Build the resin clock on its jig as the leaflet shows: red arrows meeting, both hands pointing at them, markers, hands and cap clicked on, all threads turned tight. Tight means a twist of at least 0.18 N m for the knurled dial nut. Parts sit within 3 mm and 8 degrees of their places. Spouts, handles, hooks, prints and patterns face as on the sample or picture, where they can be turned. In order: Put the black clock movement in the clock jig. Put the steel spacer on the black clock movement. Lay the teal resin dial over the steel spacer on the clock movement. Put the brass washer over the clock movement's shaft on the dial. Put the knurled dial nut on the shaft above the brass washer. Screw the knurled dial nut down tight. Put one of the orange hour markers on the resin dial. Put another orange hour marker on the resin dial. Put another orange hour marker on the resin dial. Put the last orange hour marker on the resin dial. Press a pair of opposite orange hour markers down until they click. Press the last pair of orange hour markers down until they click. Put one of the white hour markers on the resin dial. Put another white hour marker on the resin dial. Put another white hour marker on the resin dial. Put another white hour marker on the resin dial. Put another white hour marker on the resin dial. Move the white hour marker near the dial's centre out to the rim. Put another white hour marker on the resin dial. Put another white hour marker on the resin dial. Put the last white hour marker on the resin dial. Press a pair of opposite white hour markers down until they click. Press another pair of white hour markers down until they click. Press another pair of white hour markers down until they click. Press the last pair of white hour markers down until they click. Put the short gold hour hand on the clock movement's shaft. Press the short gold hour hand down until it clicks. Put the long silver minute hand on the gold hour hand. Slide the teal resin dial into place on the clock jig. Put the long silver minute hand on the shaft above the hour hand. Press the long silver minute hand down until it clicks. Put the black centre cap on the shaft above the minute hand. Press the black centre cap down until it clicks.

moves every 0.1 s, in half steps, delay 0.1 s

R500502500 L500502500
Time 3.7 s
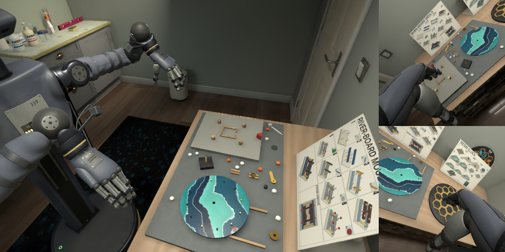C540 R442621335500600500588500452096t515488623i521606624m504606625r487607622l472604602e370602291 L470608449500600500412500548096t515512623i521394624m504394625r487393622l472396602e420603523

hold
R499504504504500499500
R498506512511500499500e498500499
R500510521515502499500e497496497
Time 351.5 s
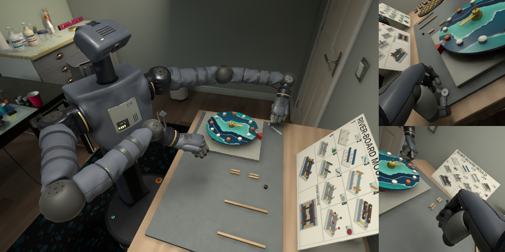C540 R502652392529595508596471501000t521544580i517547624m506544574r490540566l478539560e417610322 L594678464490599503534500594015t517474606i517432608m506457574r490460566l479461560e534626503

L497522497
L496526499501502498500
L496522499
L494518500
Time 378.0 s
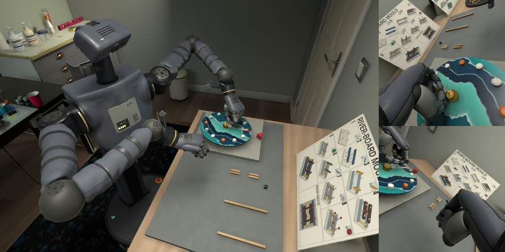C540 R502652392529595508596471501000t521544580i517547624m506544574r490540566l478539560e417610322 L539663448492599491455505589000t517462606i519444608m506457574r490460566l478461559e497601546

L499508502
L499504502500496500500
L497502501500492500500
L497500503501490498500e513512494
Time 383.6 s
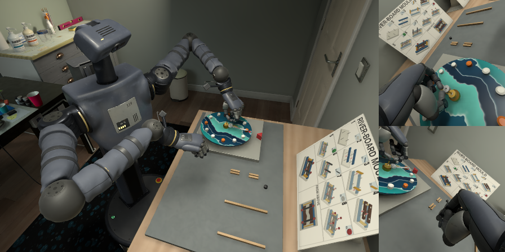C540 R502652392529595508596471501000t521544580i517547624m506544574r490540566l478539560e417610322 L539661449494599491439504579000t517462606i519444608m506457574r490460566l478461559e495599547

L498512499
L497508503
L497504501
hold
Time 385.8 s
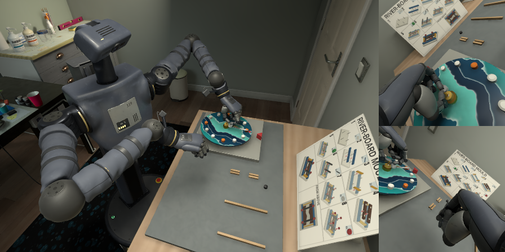C540 R502652392529595508596471501000t521544580i517547624m506544574r490540566l478539560e417610322 L539665449496599489424505565000t517462606i519444608m506457574r490460566l478461559e496600546

L497500501500484500500
L497500503500480500500
L497502501501482498500
L497502501501488498500
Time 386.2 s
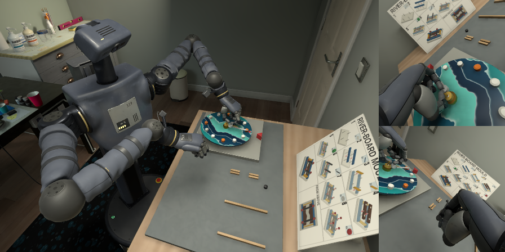C540 R502652392529595508596471501000t521544580i517547624m506544574r490540566l478539560e417610322 L539665449498599488417504555000t517462606i519444608m506457574r490460566l478461559e497601546

L497500501500494500500
hold
hold
L497502501
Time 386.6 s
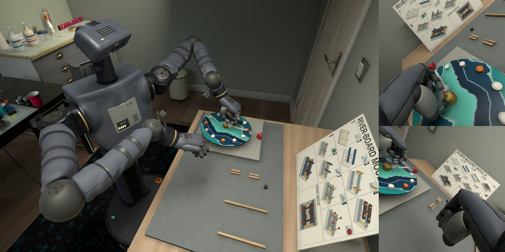C540 R502652392529595508596471501000t521544580i517547624m506544574r490540566l478539560e417610322 L539664449498599488415505552000t517462606i519444608m506457574r490460566l478461559e497601546

L497504501
L497510501t502499500
L496518501
L496522499
L496526501
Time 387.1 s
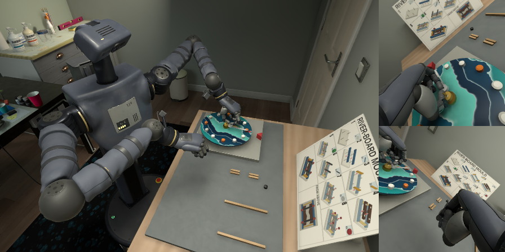C540 R501652392529595508596470501000t521544580i517547624m506544574r490540566l478539560e417610322 L539666449499599488415505552000t517461605i519444607m506457574r490460566l478461559e498601546

L496526499t502501502
Li500501502
hold
Li500501503
L496526501t502501504
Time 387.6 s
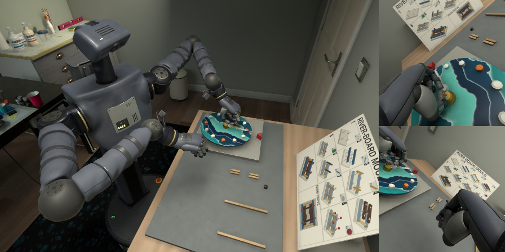C540 R501652392530595508595470501000t521544580i517547624m506544574r490540566l478539560e417610322 L539666449499599488415506552000t517461604i519444606m506457574r490460566l478461559e498601546

L496528501
L495534503i499501503
L497538503t502501504
L497542503t502501505i499501504
L496542505t502502506
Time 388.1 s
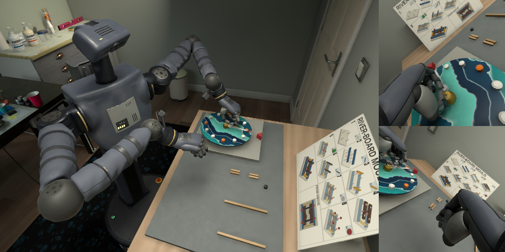C540 R501652392530595508595470501000t521544580i517547624m506544574r490540566l478539560e417610322 L539666449500599487415507552000t517461604i519444607m506457574r490460566l478461559e498601546

L494542504
L496542505
L498542506i499501505
L501542504t502503506
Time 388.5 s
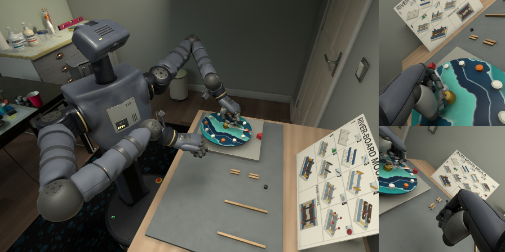C540 R501652392530595508595470501000t521544580i517547624m506544574r490540566l478539560e417610322 L539666449500599487415507552000t517461605i519444607m506457574r490460566l478461559e497601546

L501544503
L499544502
L497544501
L496544501
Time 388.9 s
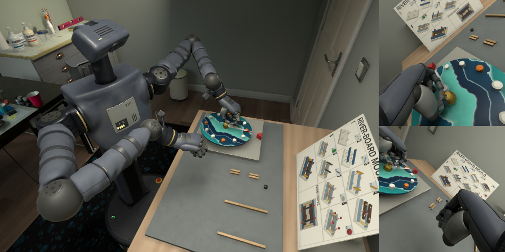C540 R501652392530595508595470501000t521544580i517547624m506544574r490540566l478539560e417610322 L539666449500599487415507552000t517461605i519445607m506457574r490460566l478461559e498601546

L493544502i499500505
L494544504t502503505
hold
Li499499505
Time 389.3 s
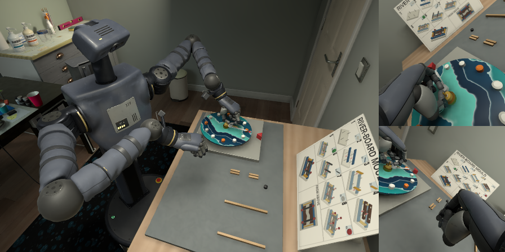C540 R501652392530595508595470501000t521544580i517547624m506544574r490540566l478539560e417610322 L539666449500599487415507552000t517461605i519444607m506457574r490460566l478461559e497601546

L497544503
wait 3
L498546506
hold
Li499498506
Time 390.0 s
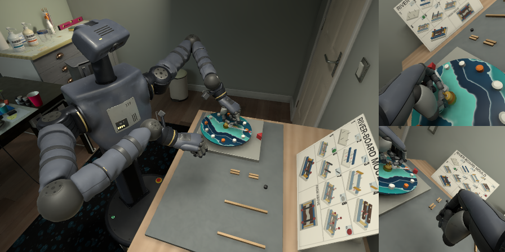C540 R501652392530595508595470501000t521544580i517547624m506544574r490540566l478539560e417610322 L539666449500599487415507552000t517461605i519444607m506457574r490460566l478461559e497601546

L496546507
L495546509
L497546510
L499546510
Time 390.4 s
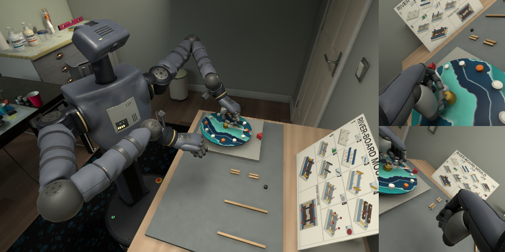C540 R501652392530595508595470501000t521544580i517547624m506544574r490540566l478539560e417610322 L539666449500599487415507552000t518461605i519444607m506457574r490460566l478461559e497601546

L502546507i498498506
L503546505
L501546504
L499546502t502503505
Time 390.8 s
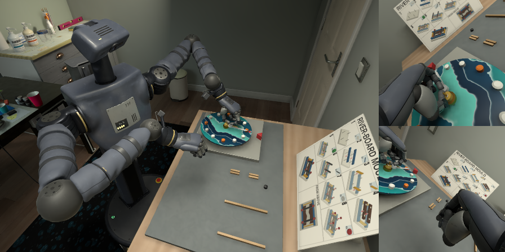C540 R501652392530595508595470501000t521544580i517547624m506544574r490540566l478539560e417610322 L539666449500599487415507552000t518461605i519445607m506457574r490460566l478461559e497601546

L497546503i498497507
L494546504
L494546506i498496507
L495546509
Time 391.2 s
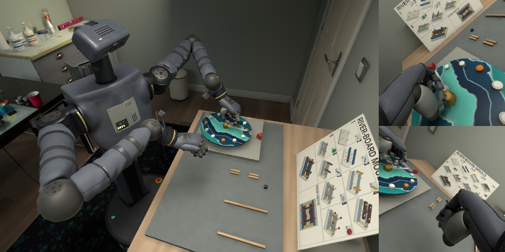C540 R501652392530595508595470501000t521544580i517547624m506544574r490540566l478539560e417610322 L539666449500599487415507552000t518461605i519445607m506457574r490460566l478461559e497601546

hold
L498546508i498496507
L498546506
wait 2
Li498495507
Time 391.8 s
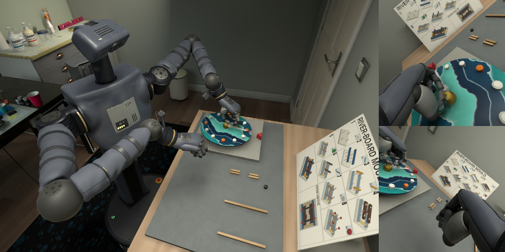C540 R501652392530595508595470501000t521544580i517547624m506544574r490540566l478539560e417610322 L539666449500599487415507552000t518461605i519445607m506457574r490460566l478461559e497601546

L499548508
hold
hold
L497548510t502504505e524524491
L496548511
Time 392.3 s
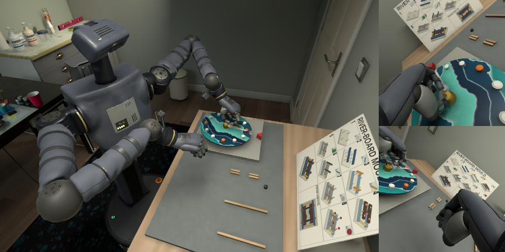C540 R501652392530595508595470501000t521544580i517547624m506544574r490540566l478539560e417610322 L539666449500599486415508552000t518461605i519444607m506457574r490460566l478461559e497601546

L498548512i498495508
L500548513
L503548509
L504548508
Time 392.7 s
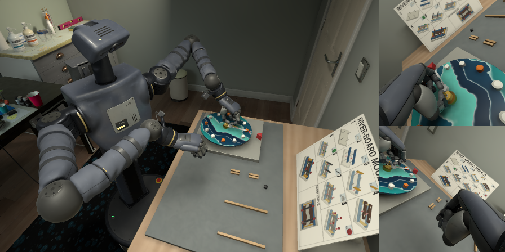C540 R501652392530595508595470501000t521544580i517547624m506544574r490540566l478539560e417610322 L539666449500599487415507553000t518461605i519445607m506457574r490460566l478461559e497602546

L503548505i497494508
L501548504
L498548506i497493508
L496548507
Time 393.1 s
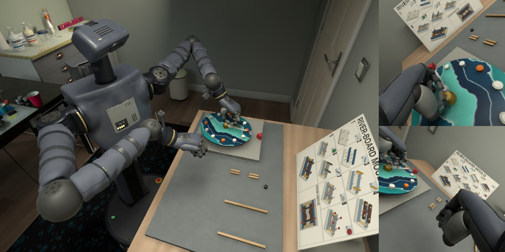C540 R501652392530595508595470501000t521544580i517547624m506544574r490540566l478539560e417610322 L539666449500599487415507552000t518462605i519445607m506457574r490460566l478461559e497602546

L495548509
L494548511i497493508
L497548510
L499548508i497493508
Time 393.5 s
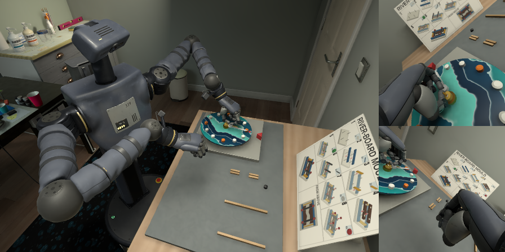C540 R501652392530595508595470501000t521544580i517547624m506544574r490540566l478539560e417610322 L539666449500599486415508552000t518461605i519444607m506457574r490460566l478461559e497602546

hold
hold
L500526506
L499504504t501505505
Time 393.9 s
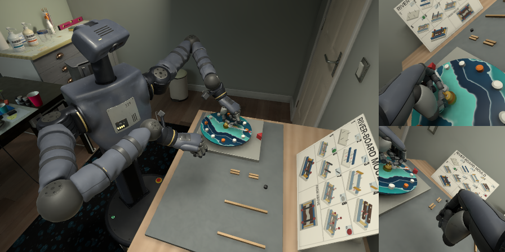C540 R501652392530595508595470501000t521544580i517547624m506544574r490540566l478539560e417610322 L539666449500599487415507553000t518461605i519444607m506457574r490460566l478461559e497602546

L497498501503498503500
L496494501
L492488499i498494503
L494482500t501501500i499496501
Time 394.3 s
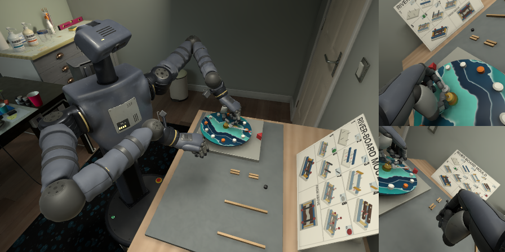C540 R502652392529595508596471501000t521544580i517547624m506544574r490540566l478539560e417610322 L539664449498599488415505552002t517465610i517440614m506457574r490460566l478461559e497602546

L497480501t501499498i500501497
L499484502t500497497i502506494
L499492502t499497497
Li501504497
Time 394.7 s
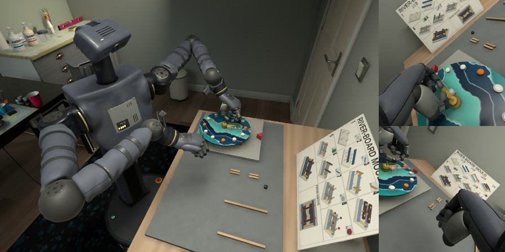C540 R502652392529595508596470501000t521544580i517547624m506544574r490540566l478539560e417610322 L539659448498599489415505552000t518464607i518442610m506457574r490460566l478461559e496602546

Lt499498499i500502498
Lt500499500
hold
hold
L499504504
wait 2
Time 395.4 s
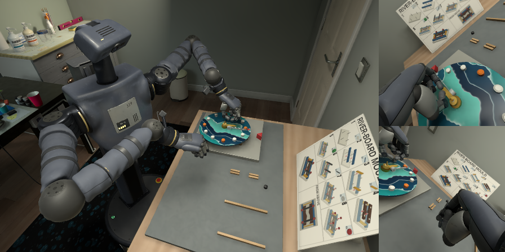C540 R502652392529595508596471501000t521544580i517547624m506544574r490540566l478539560e417610322 L539659448498599489415505552000t518462606i519444608m506457574r490460566l478461559e496602546

hold
L499510502
L497516501
L497518501
L497516501
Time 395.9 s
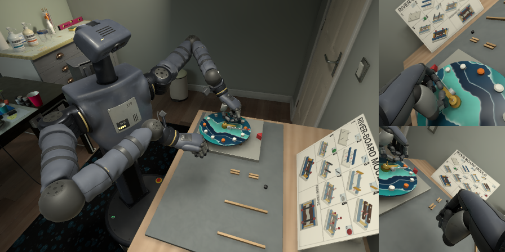C540 R502652392529595508596471501000t521544580i517547624m506544574r490540566l478539560e417610322 L539661448498599488415504552000t518462606i519444608m506457574r490460566l478461559e497602546

L499512502
hold
hold
hold
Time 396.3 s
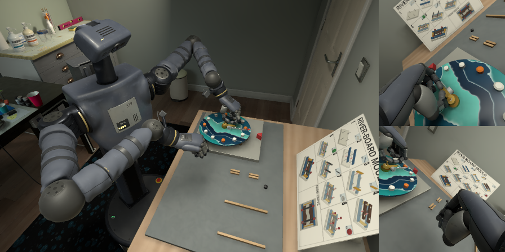C540 R502652392529595508596471501000t521544580i517547624m506544574r490540566l478539560e417610322 L539663448498599489415504552000t518462606i519444608m506457574r490460566l478461559e497602546

hold
L503492505
L510484509
L516484516
L520490517
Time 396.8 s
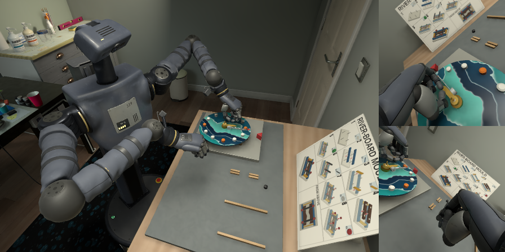C540 R502652392529595508596471501000t521544580i517547624m506544574r490540566l478539560e417610322 L541661450498599489415504552000t518462606i519444608m506457574r490460566l478461559e496601547

L513496511
hold
hold
hold
hold
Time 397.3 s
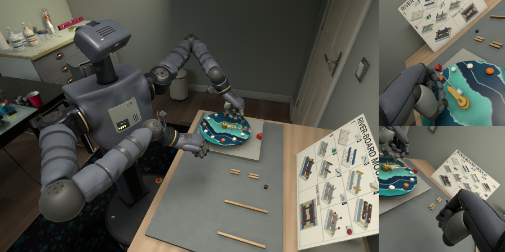C540 R502652392529595508596471501000t521544580i517547624m506544574r490540566l478539560e417610322 L543660451498599489415505552000t518462606i519444608m506457574r490460566l478461559e495601547

L489506496
L482508492
L478508491
L480508491
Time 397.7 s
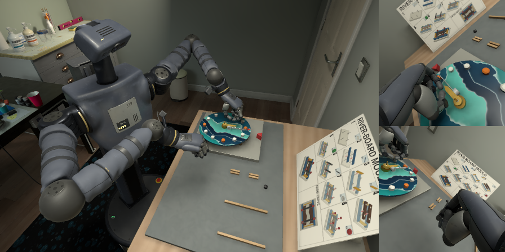C540 R502652392529595508596471501000t521544580i517547624m506544574r490540566l478539560e417610322 L540661449498599489415504552000t518462606i519444608m506457574r490460566l478461559e496601546

L487512494
L494514498
L497510501
L497504501
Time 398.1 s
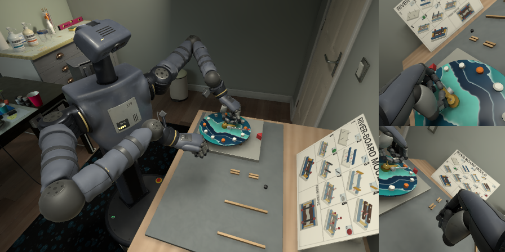C540 R502652392529595508596471501000t521544580i517547624m506544574r490540566l478539560e417610322 L539663448498599489415504552000t518462606i519444608m506457574r490460566l478461559e497602546

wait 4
L499504502
L499506502502498501500
L499508502
L499510502
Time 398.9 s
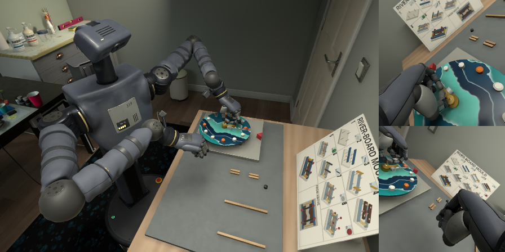C540 R502652392529595508596471501000t521544580i517547624m506544574r490540566l478539560e417610322 L539664448498599489414504551000t518462606i519444608m506457574r490460566l478461559e498602545

L497516503
L497520503
L497520501
L497524501
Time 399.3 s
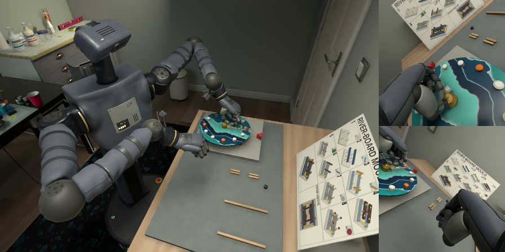C540 R502652392529595508596470501000t521544580i517547624m506544574r490540566l478539560e417610322 L539666448498599489414504551000t517461605i519444608m506457574r490460566l478461559e499602545

hold
L499520502500500500500t501504504
L499520502t501505505
Lt501506506
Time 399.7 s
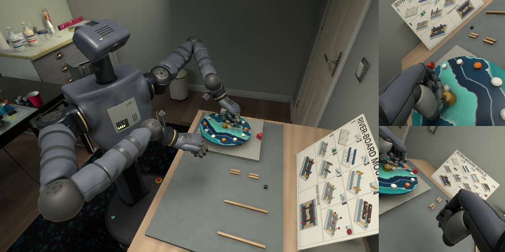C540 R501652392530595508595470501000t521544580i517547624m506544574r490540566l478539560e417610322 L539666448499599489414505551000t517458602i519444608m506457574r490460566l478461559e499602545

Lt501507507
L499524502t501508507
L499530502t501508508
L499534502t500509508
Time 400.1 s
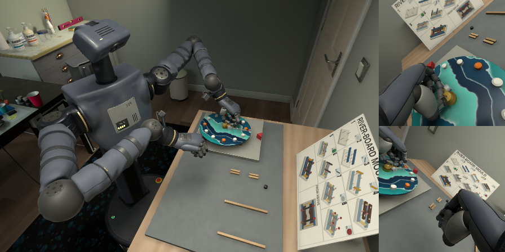C540 R501652392530595508595470501000t521544580i517547624m506544574r490540566l478539560e417610322 L539666448499599489414505551000t518459602i519444608m506457574r490460566l478461559e499602545

L499538502t500510509
L501538504t500511510
L501538504t500512511
Lt500513512
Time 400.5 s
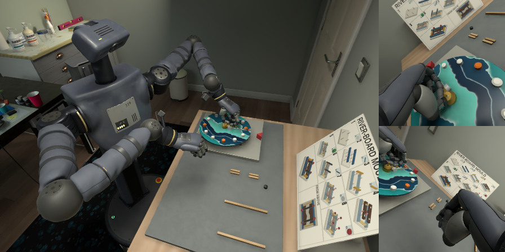C540 R501652392530595508595470501000t521544580i517547624m506544574r490540566l478539560e417610322 L538667448499599489414505551000t518458601i519444608m506457574r490460566l478461559e499602545

L503538505
L505538504t499515513
L506538502t498516513
L503540499t498517513
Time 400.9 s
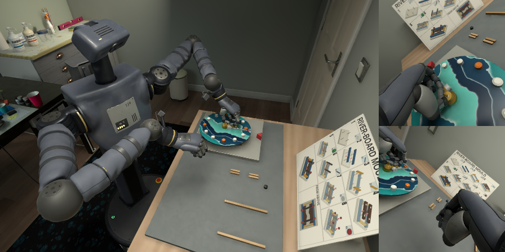C540 R501652392530595508595470501000t521544580i517547624m506544574r490540566l478539560e417610322 L539666448499599489414505552000t519459603i519444608m506457574r490460566l478461559e499602545

hold
L499542502t498516512
L497542503
L496542505
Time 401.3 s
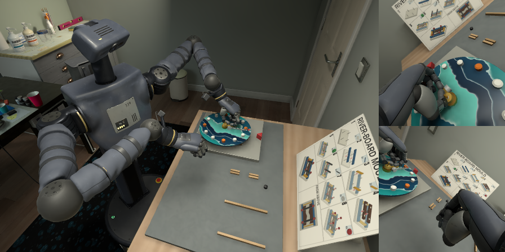C540 R501652392530595508595470501000t521544580i517547624m506544574r490540566l478539560e417610322 L539666448499599489415505552000t518459604i519444608m506457574r490460566l478461559e499602545

L498542506t499517512
L500542506
L503542505t499518512
Lt499519511
hold
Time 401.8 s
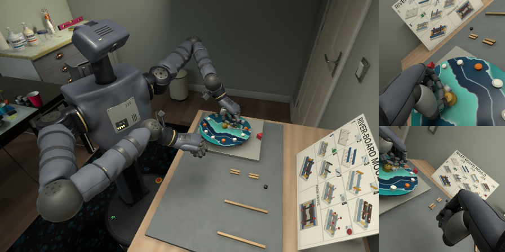C540 R501652392530595508595470501000t521544580i517547624m506544574r490540566l478539560e417610322 L539666448499599489415505552000t518459605i519444608m506457574r490460566l478461559e499602545

L501544504t499519511i501501500
Lt498519511
Li500501500
Lt498519510
L500542506
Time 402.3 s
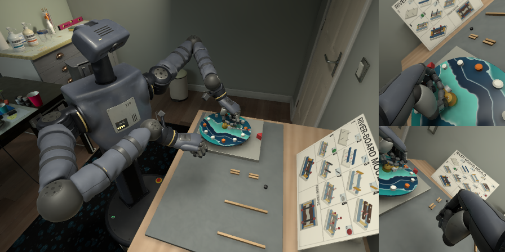C540 R501652392530595508595470501000t521544580i517547624m506544574r490540566l478539560e417610322 L539666448499599489415505552000t518461604i519445608m506457574r490460566l478461559e499602545

L499540508
hold
L495540509t498518510
L494540511
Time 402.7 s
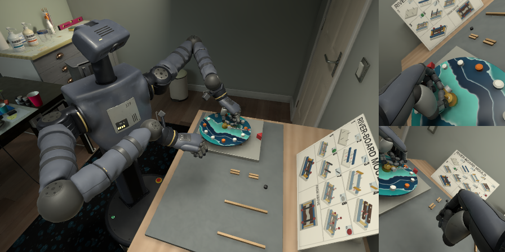C540 R501652392530595508595470501000t521544580i517547624m506544574r490540566l478539560e417610322 L539666448499599489414505552000t518462604i519444608m506457574r490460566l478461559e499602545

L496540511
L499538510t498519510
L502538507t497519510
L503538505t497519509
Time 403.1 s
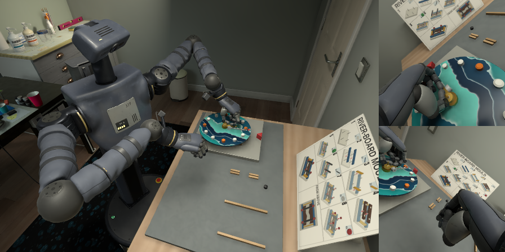C540 R501652392530595508595470501000t521544580i517547624m506544574r490540566l478539560e417610322 L539666448499599489414505551000t519462604i519444608m506457574r490460566l478461559e499602545

L499538504
L497538503
L494538504t497516507
L492538506t497514507
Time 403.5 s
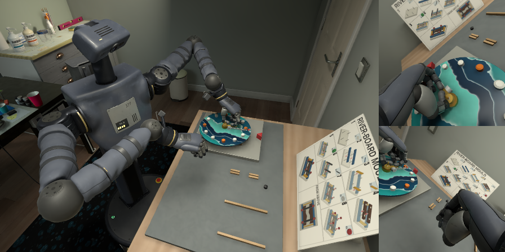C540 R501652392530595508595470501000t521544580i517547624m506544574r490540566l478539560e417610322 L539666448498599489414504551000t518463603i519444608m506457574r490460566l478461559e499602545

L493538508t498513507
L494538513t498515509
L496538511t499511506
Lt499510506
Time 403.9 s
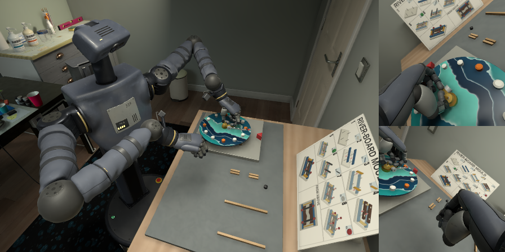C540 R501652392530595508595470501000t521544580i517547624m506544574r490540566l478539560e417610322 L539666448498599489414504552000t518463602i519444608m506457574r490460566l478461559e499602545

L498538508t499509505
Lt499510506
Lt499509506
Lt498509506
hold
Lt498508506
